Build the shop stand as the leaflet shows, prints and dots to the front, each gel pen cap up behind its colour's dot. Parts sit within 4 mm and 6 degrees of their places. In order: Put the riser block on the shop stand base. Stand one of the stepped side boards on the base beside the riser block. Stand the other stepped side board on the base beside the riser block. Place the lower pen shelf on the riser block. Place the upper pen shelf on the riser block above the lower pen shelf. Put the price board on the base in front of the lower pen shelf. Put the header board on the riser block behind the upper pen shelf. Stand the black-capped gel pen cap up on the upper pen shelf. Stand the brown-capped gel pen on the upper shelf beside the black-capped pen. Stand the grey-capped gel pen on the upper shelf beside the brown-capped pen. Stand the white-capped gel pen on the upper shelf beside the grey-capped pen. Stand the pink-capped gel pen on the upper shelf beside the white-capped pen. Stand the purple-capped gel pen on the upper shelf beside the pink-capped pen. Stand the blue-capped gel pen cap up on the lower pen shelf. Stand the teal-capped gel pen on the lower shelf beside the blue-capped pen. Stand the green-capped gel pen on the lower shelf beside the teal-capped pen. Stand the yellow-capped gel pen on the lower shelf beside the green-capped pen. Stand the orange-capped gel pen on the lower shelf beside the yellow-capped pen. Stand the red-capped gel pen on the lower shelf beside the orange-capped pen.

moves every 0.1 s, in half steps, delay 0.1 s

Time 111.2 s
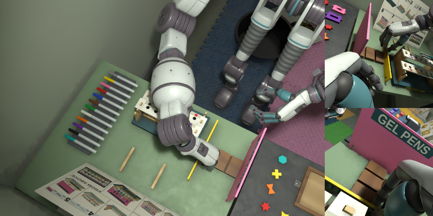C568 R529774318492600504587508451002t522544653i530567655m505567654e510735435 L583759366430553548538470588040t521472653i530412655m506412654e716746438

R499456502501502502500
R500450506499504502500
R497440511497512503500
R494434518493520506500
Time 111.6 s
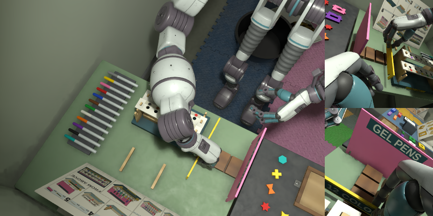C568 R529765319491600503586509449002t522544653i530567655m505567654e508734435 L583759366430553548538470587040t521472653i530412655m506412654e716746438

R492424525492528508500
R494418531490532509500e492510539
R491420536489536507500
R489432542493538506500
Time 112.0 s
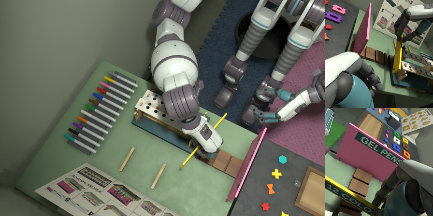C568 R527749324486599499573509432002t522544653i530567655m505567654e506735441 L583759366430552548538470587040t521472653i530412655m506412654e716746438

R486444547497540503500
R484456550498540499500
R483468552499540496500
R479476555503540495500
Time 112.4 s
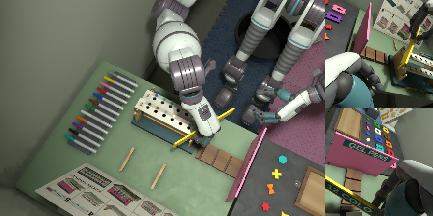C568 R524738333485599499551507414002t522544653i530567655m505567654e505737450 L583759366430552548538470587040t521472653i530412655m506412654e716746438

R478484558504540493500e512518544
R478488558504540493500
R480496559504540493500
R479498560504540493500
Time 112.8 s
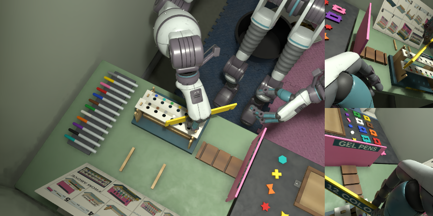C568 R520735345491599504525507403002t522544653i530567655m505567654e507741460 L583759366430553548538470587040t521472653i530412655m506412654e716746438

R476502558504540491500
R474502557504540493500
R471508555506540492500
R471510553505538495500
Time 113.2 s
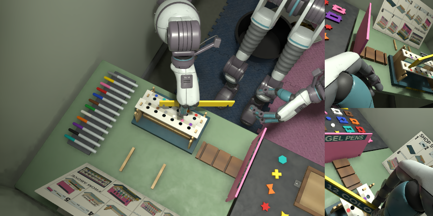C568 R516736356498600508501508400002t522544653i530567655m505567654e510744470 L583759366430553548538470587040t521472653i530412655m506412654e716746438

R469516548505538497500
R468518542504536499500e522514538
R466524534504532499500
R466528530504528501500
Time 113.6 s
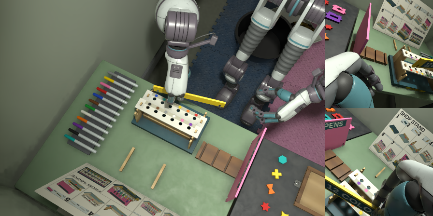C568 R509739367504599510472511405002t522544653i530567655m505567654e514746479 L583759366430553548538470588040t521472653i530412655m506412654e716746438

R467532525505526503500
R471536522505526503500
R476540517502520501500t500509497i500492497m501497499
R480540511502516501500
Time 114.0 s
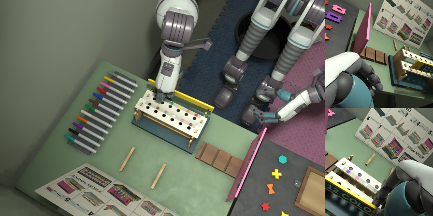C568 R504745372506599512457513411002t522544653i530567655m505567654e518748485 L583759366430553548538470588040t521472653i530412655m506412654e716746438

R487540507
R493536504501506502500
R497524503
hold
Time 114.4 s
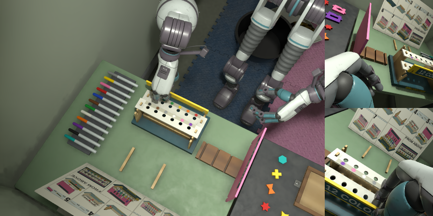C568 R500753373506599512449514415002t522545653i530566655m506567654e521749489 L583759366430553548538470588040t521472653i530412655m506412654e716746438

hold
hold
R502508499501498498500
R501514498503498495500
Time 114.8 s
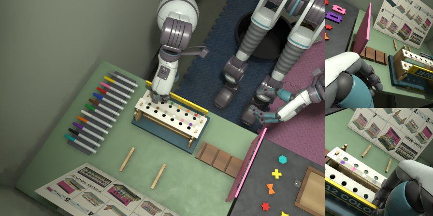C568 R501754374506599512449513415002t522545653i530566655m506567654e522749490 L583759366430553548538470588040t521472653i530412655m506412654e716746438

R501516498
R499512498
R499510496
R496504493
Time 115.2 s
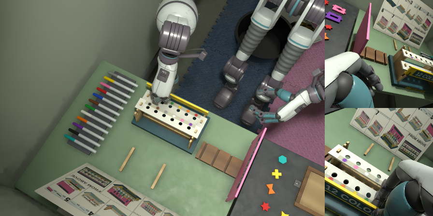C568 R501757373508599513450516415002t522545653i530566655m506567654e522750490 L583759366430553548538470588040t521472653i530412655m506412654e716746438

R495502491498500501500
R496502493495500503500
R503502505487500507500
R511502518480500511500
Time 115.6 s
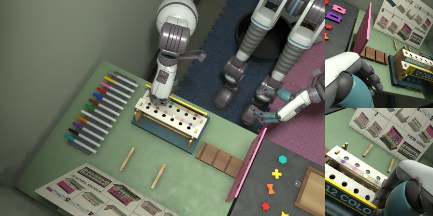C568 R500757372506599511450513414001t521545653i530566655m506567655e522750490 L583759366430553548538470587040t521472653i530412655m506412654e716746438

R511502518484500508500
R505500509
hold
hold
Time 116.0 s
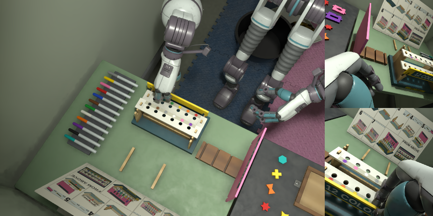C568 R501757374502600502450503414002t521545653i530566655m506567654e527750498 L584759366430553548538470588040t521472653i530412655m506412654e716746438

hold
hold
hold
R502500501
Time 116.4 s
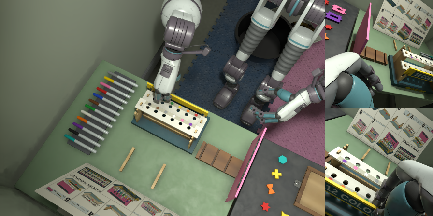C568 R501757374502600503450503414002t521545653i530566655m506567654e527750498 L583759366430553548538470588040t521472653i530412655m506412654e716746438

hold
hold
hold
R501504502498500501500
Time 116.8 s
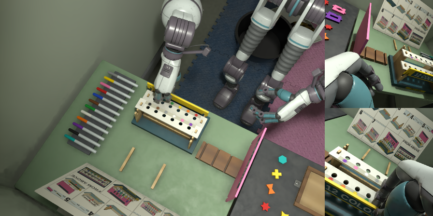C568 R501757374502600503450503414002t521545653i530566655m506567654e527750499 L583759366430553548538470588040t521472653i530412655m506412654e716746438

R501510502496500499500
R502514501
R506514498
R507512496t502509497
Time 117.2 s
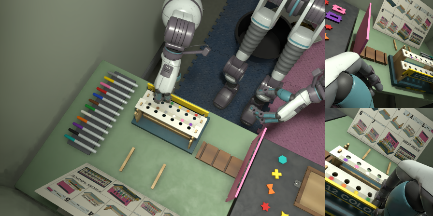C568 R502759374502600501450502414002t521545653i530566655m506567654e528750500 L583759366430553548538470588040t521472653i530412655m506412654e716746438

R507508496
R504504499
R502502499
hold
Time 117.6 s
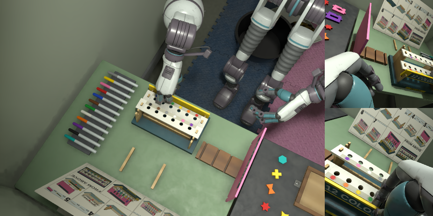C568 R503761374502600501450502414002t522544653i530566655m506567654e529751500 L583759366430553548538470588040t521472653i530412655m506412654e716746438

hold
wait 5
R499502498t501505499i500496499m500498500
R501502498t499500500i500499500m500499500
Rt500499500i500501500m500501500
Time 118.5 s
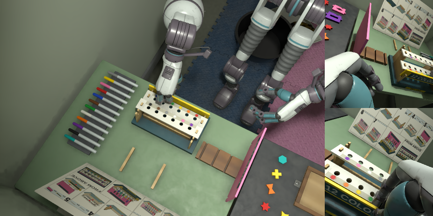C568 R503761373502600501450502414002t522544653i530566655m506567655e529751500 L583759366430553548538470588040t521472653i530412655m506412654e716746438

Ri500502500
R500500500t500500499i500502500m500502500
Ri500503500m500502500
Rt500496500i500507500m500506500
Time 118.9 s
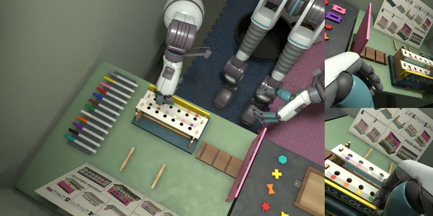C568 R503761373502600501450502414005t522542653i530567654m506568655e529751500 L583759366430553548538470588040t521472653i530412655m506412654e716746438

Rt500494500i500511500m500508500
Rt500496500i500512500m500506500
Rt500499501i500510501m500504501
Rt500502501m499503501
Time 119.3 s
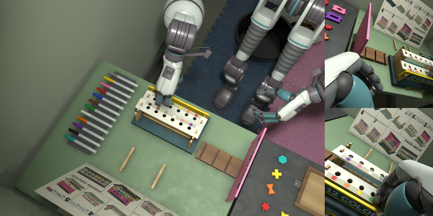C568 R503761373502600501450502414019t521537653i530578654m506575654e529751500 L583759366430553548538470588040t521472653i530412655m506412654e716746438

Ri499503501
Rt500502500i499501501
Rm500502500
R500502500501498502500t500504500i500499500m500496500
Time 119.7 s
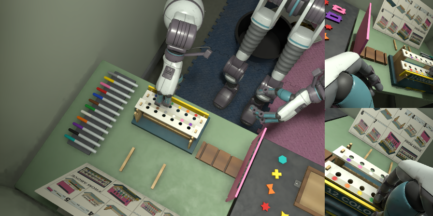C568 R503761373502600501450502414019t521539653i529580655m505577655e529751500 L583759366430553548538470588040t521472653i530412655m506412654e716746438

R499502502499498504500t500505500i501495500m500495500
R499500504499498504500t500505500i501495500m500494500
Rt500505500i500494500m500494500
Rt500505500i500494500m500494500
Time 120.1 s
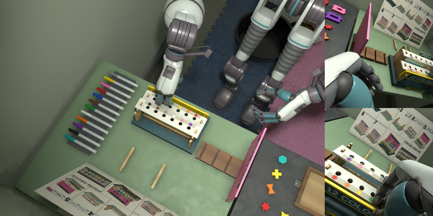C568 R503761374500600500451500413009t522544653i530575655m505572655e529751501 L583759366430553548538470588040t521472653i530412655m506412654e716746438

Rt500505500i500494500m500494500
R499502498t500500499i500494500m500499500
R503502497t500500499i500493499
R505504497t500505499i500498499m501497499
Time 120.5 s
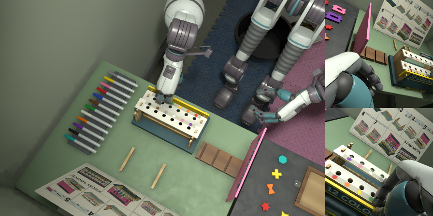C568 R503761374500600500451500413002t522546654i530569655m505568656e529751501 L583759366430553548538470588040t521472653i530412655m506412654e716746438

R505504497t501510498i500498498m501496498
R505502497
R505502497t501508498m500496498
R505502497
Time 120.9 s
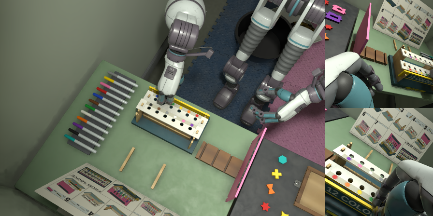C568 R504761373500600500451500413000t521548654i530567654m506568655e530751501 L583759366430553548538470588040t521472653i530412655m506412654e716746438

Rt500504499i500497500
R504500499t500505498i500497499m500499500
Rt501506498i499496499m500498500
Rt501507497i499495498
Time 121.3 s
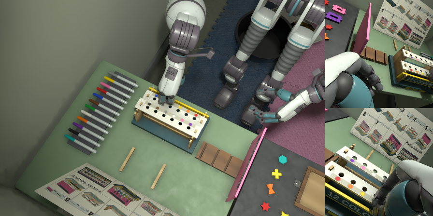C568 R504761372500600500451500413000t522552652i530567654m506564654e530751500 L583759366430553548538470588040t521472653i530412655m506412654e716746438

Rt501506498
Rt500503499i500497499
R500496500t501500500i501500500m500501500
R500476500t500495501i500504501m500506501
R502454499500498500500t500486501i500512501m500515502
R508446492500496500500t500481501i500517501m500515500
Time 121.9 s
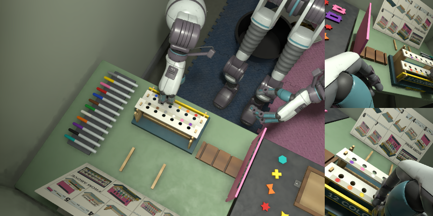C568 R505759373500600500451500413000t521550653i530568654m506565654e530751500 L583759366430553548538470588040t521472653i530412655m506412654e716746438

R516454483500490500500t500485500i500513500m500515500
R535468468500482500500
R552478453500476500500t500497500
R567482439499468498500i500501500
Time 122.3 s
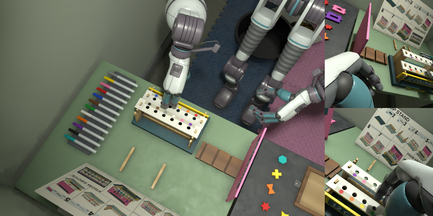C568 R510750368499600500459499409032t521532653i530584655m506584655e525751493 L583759366430553548538470588040t521472653i530412655m506412654e716746438

R577478430498464499500t500499500
R581476423498462499500
R582478420498464501500
R581478416498468501500
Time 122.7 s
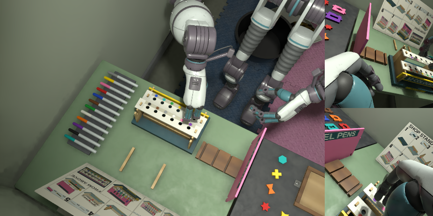C568 R525745353499600499482499402034t521531653i530585655m506585655e522751479 L583759366430553548538470588040t521472653i530412655m506412654e716746438

R579478417498470501500
R576478420498466501500
R569482426499462502500e504486412
R557486435500460500500
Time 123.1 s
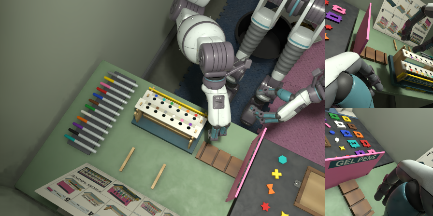C568 R539741339498600499502499400034t521531653i530585655m506585655e522749459 L583759366430553548538470588040t521472653i530412655m506412654e716746438

R550488445500460500500
R542490454499460498500
R536492457499460498500
R533494460499460498500
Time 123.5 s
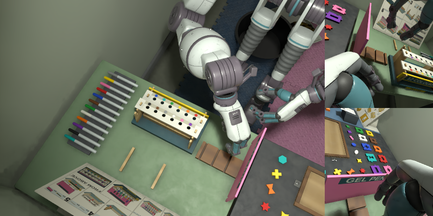C568 R550739327497600499530500405034t521531653i530585655m506585655e521745445 L583759366430553548538470588040t521472653i530412655m506412654e716746438

R531494463501460498500
R530494465501460498500
R528492466501458498500e476464450
R529496468499458498500e462454452
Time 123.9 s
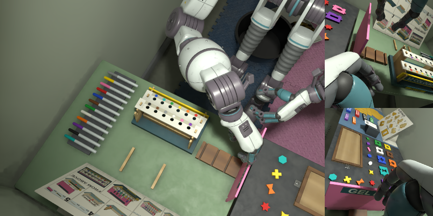C568 R557737318498600499559500419034t521531653i530585655m506585655e518740434 L583759366430553548538470588040t521472653i530412655m506412654e716746438

R526498466499460498500e468454451
R527504468501462498500e475458453
R527510470501464498500e477458454
R522524473501470498500e487470466
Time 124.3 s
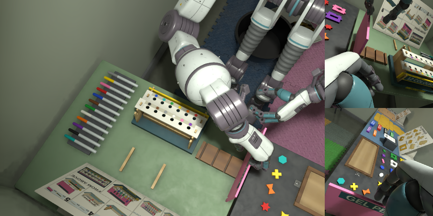C568 R563737312499600499579501439034t521531653i530585655m506585655e512731424 L583759366430553548538470588040t521472653i530412655m506412654e716745438

R515536479499476498500
R510542489499486498500
R505540495
R502528499500498500500
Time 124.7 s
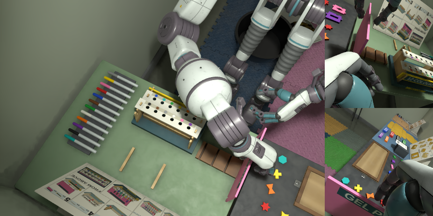C568 R566745308500600500587500451034t521531653i530585655m506585655e511727419 L583759366430553548538470588040t521472653i530412655m506412654e716746438

hold
hold
hold
R498514499t500502500i500498500m500497500
R497528497500502500500t500505500i500494500m500494500
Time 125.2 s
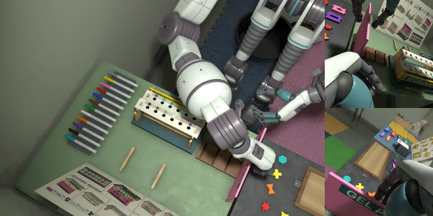C568 R566747308499600500587500451034t521531653i530585655m506585655e512728419 L583759366430553548538470588040t521472653i530412655m506412654e716746438

R499538498t500505500
R499536498t500505500i500494500m500494500
R500528500t500504500i500494500m500494500
R500520500t500504500i500494500m500494500
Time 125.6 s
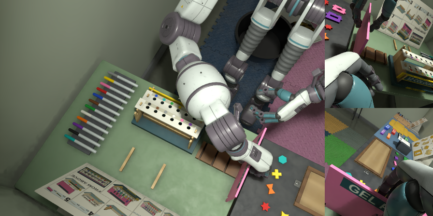C568 R566753307500600500587500451022t521536653i530579655m506578655e513730421 L583759366430553548538470588040t521472653i530412655m506412654e716746438

R500510500t500504500i500494500m500494500
Rt500504500i500494500m500494500
Rt500504500i500494500m500494500
Rt500505500i500493499m500494499
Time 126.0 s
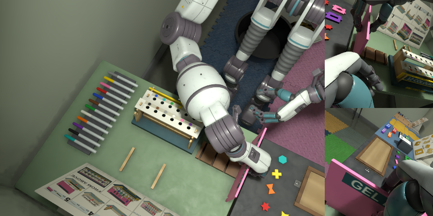C568 R566756307499600500587500451010t522541653i530571655m506571655e514731422 L583759366430553548538470588040t521472653i530412655m506412654e716746438

Rt500505500
Rt500503499i500498499m500498499
Rt500508497i500495498m500497498
Rt501513496i499492497m500496498
Rt501514496i499491497m501495498
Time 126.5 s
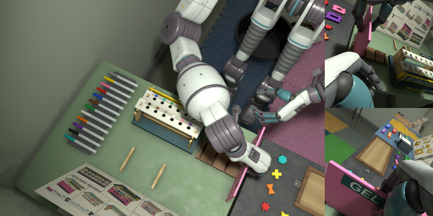C568 R566756307499600500587500451002t522544653i530566654m506566655e514731422 L583759366430553548538470588040t521472653i530412655m506412654e716746438

Rt501514496m501494498
Ri500490497
hold
hold
R500486500
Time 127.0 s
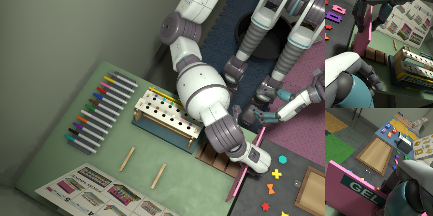C568 R566756307500600500587500451001t522544653i530565655m506566655e514731422 L583759366430553548538470588040t521472653i530412655m506412654e716746438

R500472500
R494458502498504499500
R489456507498508499500
R480464511493516498500
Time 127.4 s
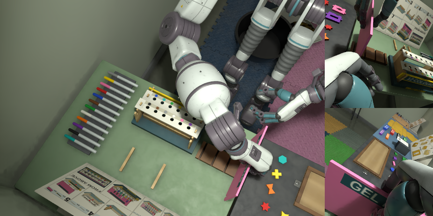C568 R565750307500600499586499449001t522544653i530565655m506566655e513730421 L583759366430553548538470588040t521472653i530412655m506412654e716746438

R473476515491522498500
R464486522489528497500
R457484524486534495500
R455484524486536495500
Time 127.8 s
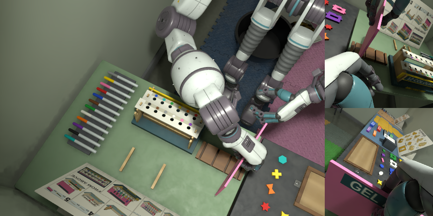C568 R559745311501600492577494436001t522544653i530565655m506566655e510732428 L583759366430553548538470587040t521472653i530412655m506412654e716745438

R451480525486538495500
R451476525486538495500
R449474526488538495500
R449470526488538495500t502515495i499492496
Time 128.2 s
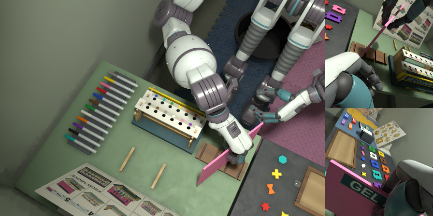C568 R549741315501598482556485419001t522544653i530565655m506566655e508737443 L583759366430553548538470587040t521472653i530412655m506412654e716746438

R447466526490540492500e512522555
R445464527490540492500e515522550
R446464529492540494500
R444466531493540496500
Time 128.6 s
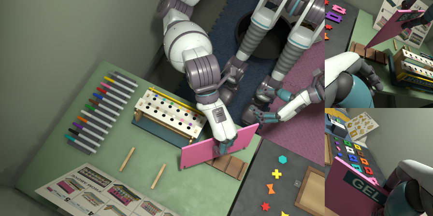C568 R538734320501597475531476408001t522545653i529566655m506566655e510741454 L583759366430553548538470587040t521472653i530412655m506412654e716745438

R443466536493540496500
R440470541495540495500
R440472545497540495500
R436476548497540497500
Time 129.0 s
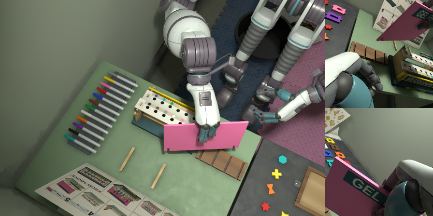C568 R526727328497596471503471404001t522545653i529566655m506566655e512744463 L583759366430553548538470587040t521472653i530412655m506412654e716746438

R435478552498540499500
R436480556498542501500e523516533
R436480556500540500500
R444486552500538500500
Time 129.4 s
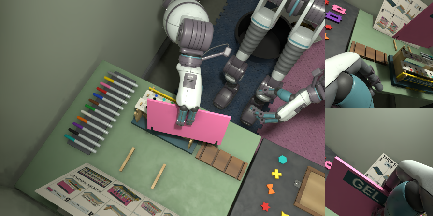C568 R513723339491595470476468408001t522545653i529566655m506566655e516747471 L583759366430553548538470587040t521472653i530412655m506412654e716746438

R448492545500534500500
R460504536500526500500
R468516527500520500500
R480528518502512499500
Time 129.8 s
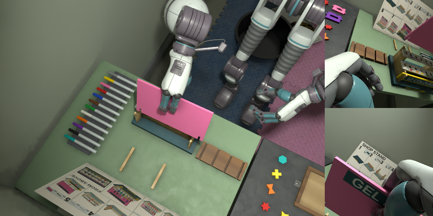C568 R503722348486595471457468416001t522545653i529566655m506566655e519749476 L583759366430553548538470588040t521472653i530412655m506412654e716746438

R490532511502508499500
R497522503
R500510500
R500500500501500502500
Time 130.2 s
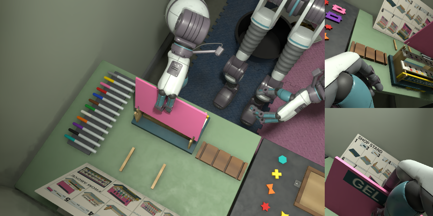C568 R501727350485595473453469418001t522545653i529566655m506566655e523751480 L583759366430553548538470588040t521472653i530412655m506412654e716746438

hold
hold
R501502502497498503500
R501502504495496505500
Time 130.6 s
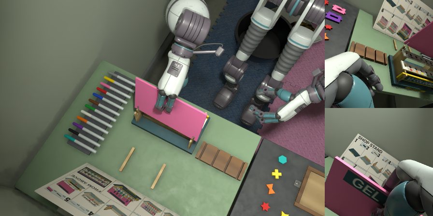C568 R501727350484595473453469418001t522545653i529566655m506566655e523751480 L583759366430553548538470588040t521472653i530412655m506412654e716746438

R501504504494494508500
R501502504494494508500
R503508503495496505500
R501508502497498503500
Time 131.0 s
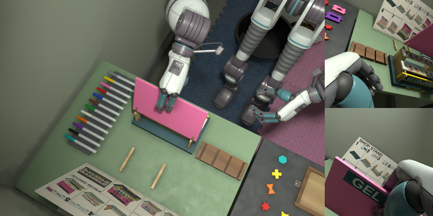C568 R501728350480593469458463417001t522545653i529566655m506566655e523750485 L583759366430553548538470588040t521472653i530412655m506412654e716746438

R500510500
R500508500498500501500
R503508503
R504506507
